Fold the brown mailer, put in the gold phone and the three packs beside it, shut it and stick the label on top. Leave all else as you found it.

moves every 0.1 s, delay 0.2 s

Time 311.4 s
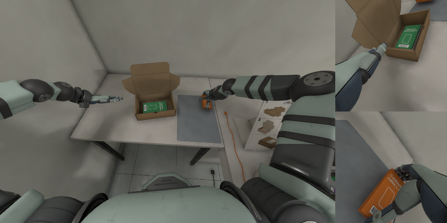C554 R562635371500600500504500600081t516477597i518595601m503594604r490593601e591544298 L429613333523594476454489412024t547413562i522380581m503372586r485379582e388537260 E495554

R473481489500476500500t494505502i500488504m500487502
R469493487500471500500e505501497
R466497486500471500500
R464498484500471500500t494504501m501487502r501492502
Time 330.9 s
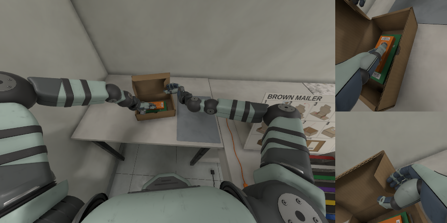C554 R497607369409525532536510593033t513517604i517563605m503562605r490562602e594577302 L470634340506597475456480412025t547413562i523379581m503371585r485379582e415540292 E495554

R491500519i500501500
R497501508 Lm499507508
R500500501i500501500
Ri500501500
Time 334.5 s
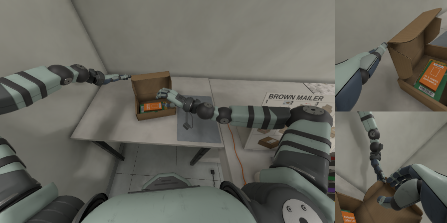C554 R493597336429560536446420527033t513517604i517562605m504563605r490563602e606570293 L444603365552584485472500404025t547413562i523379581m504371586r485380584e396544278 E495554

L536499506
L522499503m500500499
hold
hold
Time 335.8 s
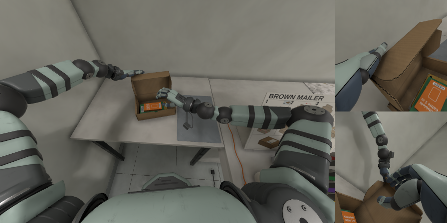C554 R493596336429560536446420527033t513517604i517562605m504563605r490563602e605570293 L461603371552584486472501404025t547413562i523379581m504371586r485380584e406545288 E495554

L500500496501500500500m500500501
L501500485504501500500
L502501474507503501500
R500499498 L501503469511505501500
L502506469514506500500
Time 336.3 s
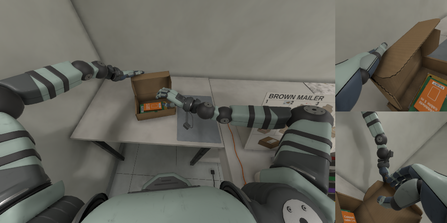C554 R493596336429560536446420527033t513517604i517562605m504563605r490563602e605570293 L461603369552584488472504404025t547413562i523379581m504371585r485380584e404545286 E495554

L502509470515506500500m500502502
L502512471514506501500
L503515471514505501500m500501501
L503518472513504501500m500499498
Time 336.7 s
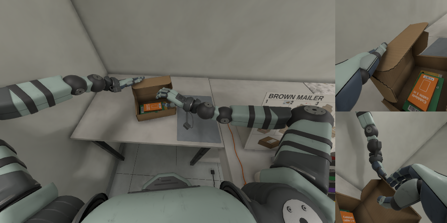C554 R493596336429560536446420527033t513517604i517562605m504563605r490563602e606570293 L462605357551586501465522409025t547413562i523379581m504371586r485380584e394546277 E495554

L503520472509503501500
L503521473506502500500m499498498
L503520476505502500500m499499499
L502516481504501500500m499500499
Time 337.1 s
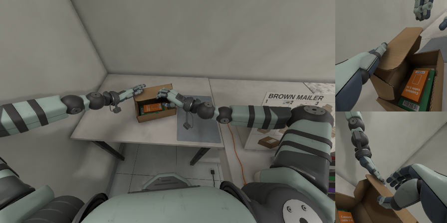C554 R493596336429560536446420527033t513517604i517562605m504563605r490563602e605570293 L463611346550586513459537417024t547413562i523379581m504372586r485380584e387551270 E495554

L501510488502501500500
hold
Lm500499499
Lm501498498
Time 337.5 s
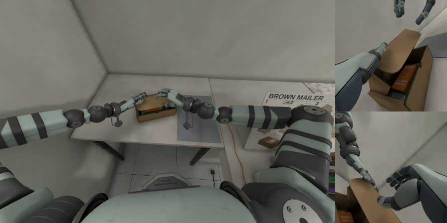C554 R493596336429560536446420527033t513517604i517562605m504563605r490563602e606570293 L464618339550585518457542420025t547413562i523379581m503371585r485380584e384555267 E495554

R499503499500499500500 Li500501501
R493519498500498500500 L501500498500499500500m501500500
R488535496500497500500 L502500496500498500500m500501502
R485542496500496500500 L502500496
R486539497500496500500 L502499496500499500500m500502503r500499498
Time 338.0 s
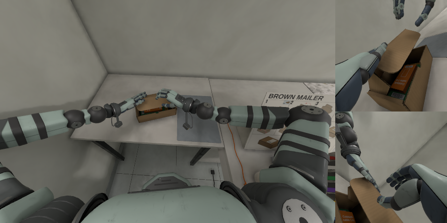C554 R492600336428561535446420526033t513517604i517562605m504563605r490563602e604572294 L464618339550585518457542420026t547413562i523380582m504369583r485380584e384556268 E495554

R491530502 L502499496500498500500m500503504r500499498
R496521507 L503499495i500500499r500498497e498505499
R498514508500500500500r500499501 L503498495501498500500m500501501r500498497e499504499
R498510507 L502499496m500499499
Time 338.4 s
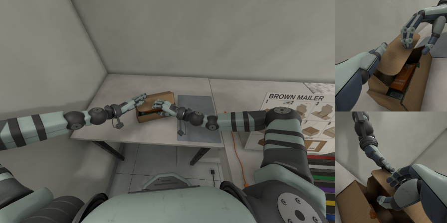C554 R486615335427560531444420524033t513517604i517562605m504563605r490564602e597581299 L465618337549585518459541419024t547413562i523380582m504371586r485380585e384556267 E495554

R498508507 L502499496500498500500i500499500r500498496
R499508506r499499500 L502500495i500500501r500497496
R500510501 L503505493i500500501r500497495
R501512498 L503509490r500497495
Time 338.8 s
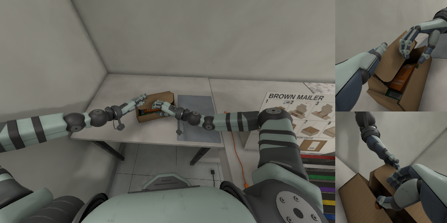C554 R485620339427560531445420524033t513517604i517562605m504563605r490563602e594583301 L466618336549585520461542418025t547413562i523380581m504371586r485380585e383556266 E495554

R501513496 L503511488r500497495
R501512496 L503512488i500500499r500498495
R501509496 L503512490i500499499r500497494
R502506495e501507497 L503512491i500500499r499497493
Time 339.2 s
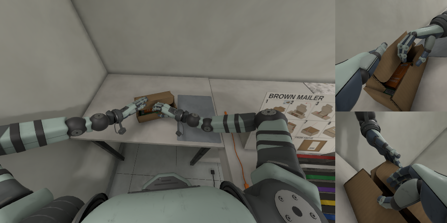C554 R485625338427560531445420524033t513517604i517562605m504563605r490562602e593586301 L467621332549585520462542417025t547413562i523379582m504371586r485379583e382558266 E495554

R502505494 L502513491m500502502r500501498
R502503495r499501500 L502512492r500501503
R501502497r499502500 L501508494m500502501r500502505
Rr499503500 L501503497i500501501m500501500
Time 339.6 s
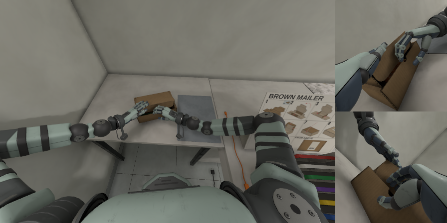C554 R486629337427561531444420524033t513517604i517562605m504563605r490561602e594589300 L468626329549585520462542417025t547413562i523379581m503370585r485376576e382561266 E495554

Li500501502r500502503
Rr500504500 Li500500501m501500500
R503497498t500501500i500499500m500499500r500502500 Li500501501m501499500r501502503
R513491494498502501500t500505500i500498500r500501500 Li500501501m500500501
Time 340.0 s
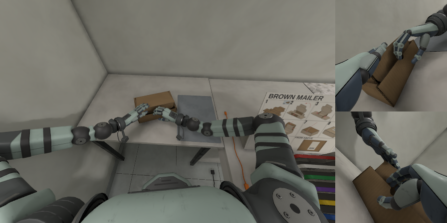C554 R486630336427560531445420524033t513517604i517562605m504563605r489561602e594590300 L468628328549585521462542417025t547413562i522379581m503371585r485377580e382563267 E495554

R524486492493505503500t501512498i500494499m500497499 L499501499499501503500r501503503
R530484499484511508500t501518496i500490498m500495499 L494505498496506511500r501502502
R531483509477517513500t500496500i500501500m500500501 L489509499492511520500r500502503
R530482515474520514500t499490502i500505501m500502501 L485509503490514525500m500500499r500503503
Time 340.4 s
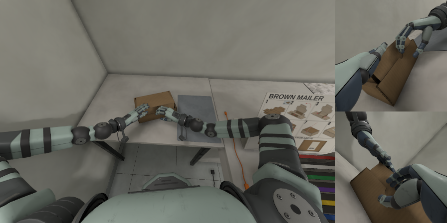C554 R491627334427560531447420529027t513521604i517560605m504561605r489562602e599587297 L468629328548586520461541418025t547413562i523380582m504371586r485377581e382562267 E495554

R529482517473521514500 L484507506491514524500
R529482518473521514500 L488508505493511518500m500501500e520480518
R529482517473521515500 L492510503495507512500m500501501e513493514
R529482516473521514500 L496507501r498501502e508498509
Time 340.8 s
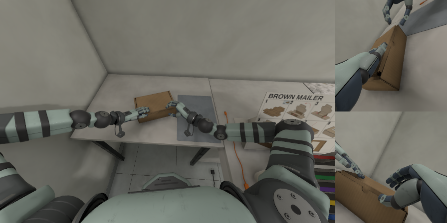C554 R503619340424557530475431568029t512519604i517561605m504561605r489562602e607585290 L461632328521598503437516424025t547413562i522380582m504371585r487379582e389549272 E495554

R527483516475519513500 Lm499501502r497502503
R522486514480516511500 Lr497503504
R517489511484513509500 Lm498503504r496504505
R514491509486510507500 Lm498503505r496505506
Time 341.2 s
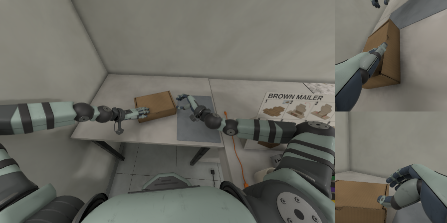C554 R516612348422553532511461592031t512517605i517561605m504561605r489562602e613578284 L459634329512599500431508428026t547413562i523379581m505368581r487376579e391547276 E495554

R514491509486510507500 Lm498504506r495505506
R516490509485511508500 Lm498505507
R516490509485511508500
R510493506490508505500 Lm498506507r495505505
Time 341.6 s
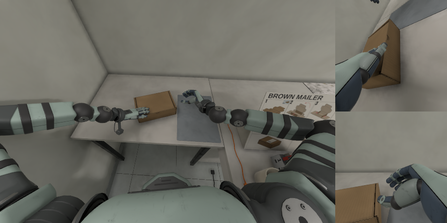C554 R523607352421551534530484594031t512517605i517561605m504561605r489562602e615571282 L459634329512599500431508428027t547413562i523379581m504367581r487376579e391547275 E495554

R503498502 Lr495505505
hold
Lr495506506
Lm499507507r496507507
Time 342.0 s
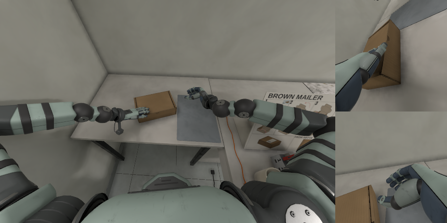C554 R527605355421550535541500591031t512517605i517561605m504561605r489562602e615567282 L459634330512599501431509428026t547413562i522380582m504368583r486377580e391547275 E495554

Lm499507508r496507507
R499500500 Lm499508509
Lm499508509
R499500501 Lm499509509
hold
R499500500 Lm499509509
L498507498r495506506
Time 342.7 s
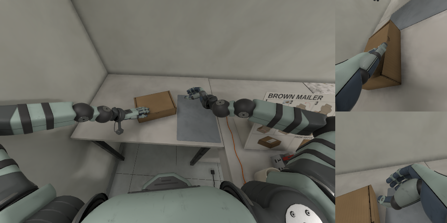C554 R527605355421550535541500591031t512517605i517561605m504561605r489562602e615567282 L459633330512599501431509429025t547413562i522380582m503370584r485378582e391547275 E495554

Lm499509509 E492499
E472494
Lm499509510 E441487
Lm500510510r496506506 E408480
E379474
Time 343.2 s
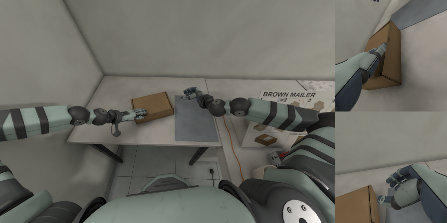C553 R519605356419550530535500594031t512517605i517561605m504561605r489562602e611567289 L453634327512599502435509425025t547413562i522380582m503370585r485379582e388548268 E492554

E358469
E345466
Lr496505505 E343466
E351467
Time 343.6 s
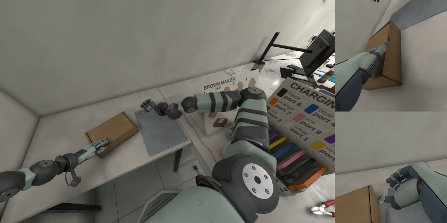C547 R456607348414550487485500599031t512517605i517561605m504561605r489562602e570569334 L413636290510599508480510403025t547413562i522380582m503371585r485379583e385550207 E463547

E370471
E397477
Lm500510510 E431485
Lr496505504
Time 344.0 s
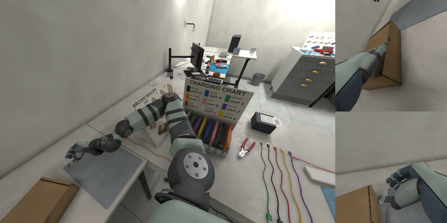C539 R396610298438550440431500572031t512517605i517561605m504561605r489562602e497572353 L394638227504599512540510409025t547413562i522380582m503371585r485379582e420553143 E427539

hold
hold
Lr496505505
Lr496506506
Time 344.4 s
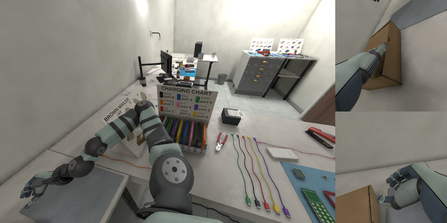C537 R386611279449550430419500559031t512517605i517561605m504561605r489562602e475573350 L396639207501599513556510418025t547413562i522380582m504371585r485379582e436553129 E417537

Lm500511511
Lr496505505
R499493499502498500500e500500500 L501500497497498496500r496505505
R498481497504494500500 L499485498498496495500
R496478496510485501500 L496477500503488491500
R496485495519474503500 L493478502510476486500r501499499
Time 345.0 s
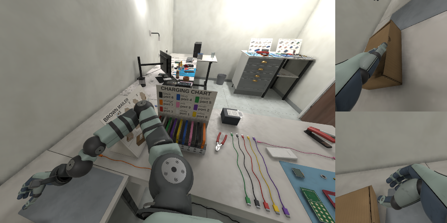C537 R386609278451551429417499556031t512517605i517561605m504561605r489562602e475573350 L397638207503599512557508418024t547413562i522380582m505373588r483381584e437553129 E417537

R496494495524467503500 L491483502514468482500m500496496r503495496
R495497494525464503500 L488485502516465482500m500493494r503495495
R493498493526464503500 L487486502516464482500m500493493r502497497
R494500491526464504500 L489487502516465482500m500494494r501498498
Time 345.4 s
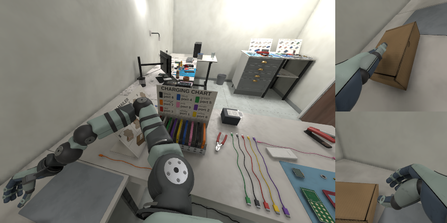C537 R384604276477570432403486519031t512517605i517561605m504562605r489562602e475568349 L394630208516594530583503445021t547413562i522380582m504379593r483380584e440550128 E417537

R495500490526463504500 L490487502516465482500r501498497
R495500490526464503500e466477471 L490487502516465483500e499502500
R495500490526464503500 L490487503516465483500m500499499
R496501490526464503500 L491488503516465482500m500501500r500499499
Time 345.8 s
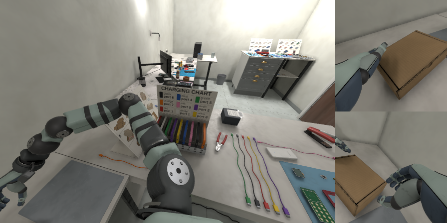C537 R382605274503591458409485461031t512517605i517561605m504562605r489562602e465560342 L389624210516579559599486492025t547413562i522380582m504371586r485379583e441551127 E417537

R497500492520472503500 L491488503516465482500m500501500r499498498
R500500496510486502500 L491487504516465483500
L492487505516465483500m500499499r500498498
L492486506516464482500r500499498
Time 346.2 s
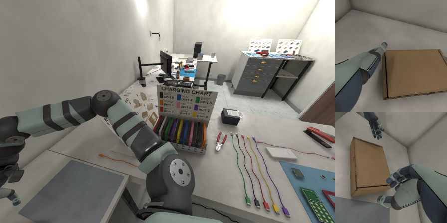C537 R381606271510599492436500423031t512517605i517561605m504562605r489562602e452549328 L384618212499561579584458534024t547413562i522380582m504372586r485378583e440549129 E417537

R501499501 L492487506516465482500
L492487506516465482500
L492487505516465483500r500499499
L492486506516465483500r500498498
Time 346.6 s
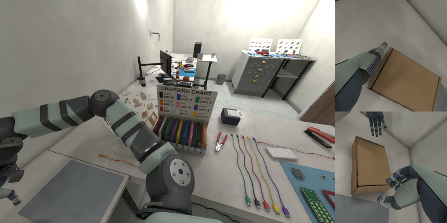C537 R381606271510599493437501422031t512517605i517561605m504562605r489562602e452548326 L379612214470546583545430555025t547413562i522380582m504371585r485379583e437544135 E417537

L494489505512472486500r500499498e492497516
L497494502506486493500r500498498e495500508
L500499500r500500499
Lr500501500
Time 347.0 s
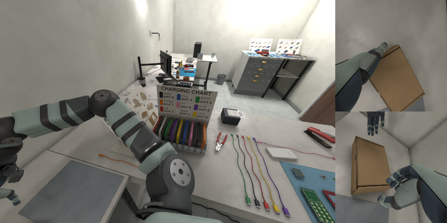C537 R381606271510599493437501422031t512517605i517561605m504562605r489562602e452548326 L375607216445541573504414551025t547413562i522380582m504371585r485378582e434541143 E417537

L501500499500500500500r500501501
hold
hold
R502500501
hold
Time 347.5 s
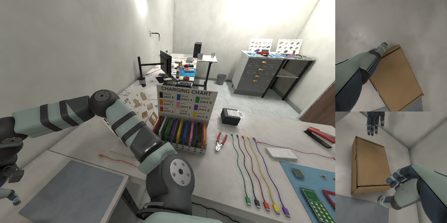C537 R381606271510599493437501422031t512517605i517561605m504562605r489562602e452548326 L375608216444540572503414550025t547413562i522380582m504371585r485378582e434541143 E417537

hold
hold
B498500499
B492499494
L502499500 B482498487
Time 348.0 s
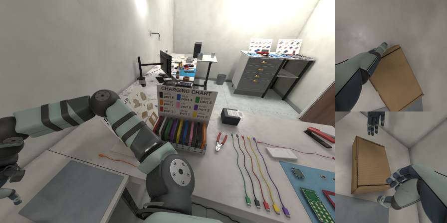C537 R381606272510599493437501422031t512517605i517561605m504562605r489562602e452548326 L375608216444540572503414550025t547413562i522380582m504371585r485378582e434541143 E417537

R504498500500500500500 B472498480
B463497474
B455497468
B447496462
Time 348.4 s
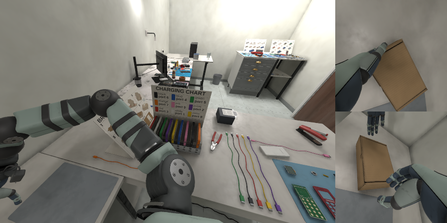C537 R382607272511599493437501422031t512517605i517561605m504562605r489562602e454548327 L376608216444541572503414550025t547413562i522380582m504371585r485378582e436541143 E417537

B441496458
L502499500 B436496455
B432497452
R502498499 B431497450
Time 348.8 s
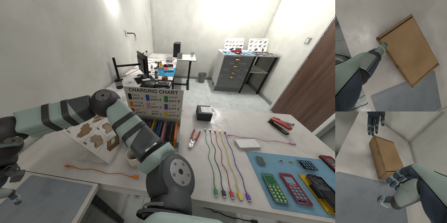C537 R382606271511599493437501422031t512517605i517561605m504562605r489562602e453548326 L375608216444540572503414550025t547413562i522380582m504371585r485378582e435541143 E417537

B430496449
B429496449
B432496451
B435496454
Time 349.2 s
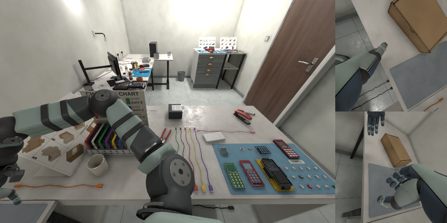C537 R381606271511599493437501422031t512517605i517561605m504562605r489562602e452548326 L375608216444540572503414550025t547413562i522380582m504371585r485378582e434541143 E417537

B439496457
B444497460
B452497465
B460497471
